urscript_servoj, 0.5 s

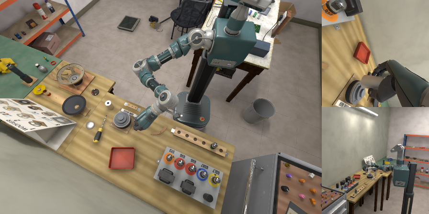R joints 47 56 -36 112 17 -109 22, 524 -396 176, -17 -63 -76, 97 -26 0, 33, tips 15 21 124, 24 68 126, 6 68 125, -11 43 56, -22 42 51. Torso joints 648. Base. Camera 765 -242 891, -43 -7 -90, -18 98 1
servoj([0.8139, 0.9763, -0.6364, 1.9591, 0.2975, -1.9077, 0.3786])
rq_move(168)
set_thumb([0.015, 0.021, 0.124])
set_index([0.024, 0.068, 0.126])
set_middle([0.006, 0.068, 0.125])
set_ring([-0.011, 0.043, 0.056])
set_little([-0.022, 0.042, 0.051])
set_torso([0.648])
set_base([0.000, 0.000, 0.0000])

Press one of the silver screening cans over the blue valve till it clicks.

servoj([1.0065, 0.6568, -0.8174, 1.8124, 0.1717, -2.0013, 0.3610])
rq_move(207)
set_thumb([0.017, 0.035, 0.121])
set_index([0.023, 0.061, 0.124])
set_middle([0.006, 0.064, 0.124])
set_torso([0.647])
set_base([0.000, 0.000, -0.0001])
